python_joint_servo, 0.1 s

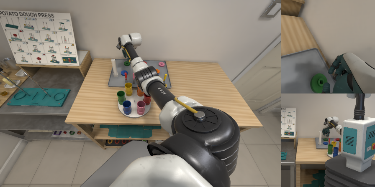R joints 61 26 42 18 -65 -7, 664 -504 49, 0 0 -100, 98 -22 0, 12, tips 17 28 106, 18 66 107, 6 43 75, -10 40 66, -21 40 59. Torso joints 313. Base. Head -44 50. Camera 77 -59 555, 42 -45 -79, -70 -72 4
arm.servo_j([1.066, 0.454, 0.730, 0.321, -1.136, -0.128])
arm.gripper.move(0.012)
arm.move_thumb(0.017, 0.028, 0.106)
arm.move_index(0.018, 0.066, 0.107)
arm.move_middle(0.006, 0.043, 0.075)
arm.move_ring(-0.010, 0.040, 0.066)
arm.move_little(-0.021, 0.040, 0.059)
torso.move(0.313)
base.move(0.000, 0.000, 0.000)
head.move(-0.771, 0.868)

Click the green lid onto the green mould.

arm.servo_j([1.066, 0.451, 0.715, 0.321, -1.120, -0.132])
arm.move_thumb(0.018, 0.027, 0.106)
arm.move_index(0.018, 0.066, 0.108)
arm.move_middle(0.006, 0.043, 0.074)
arm.move_little(-0.021, 0.039, 0.059)
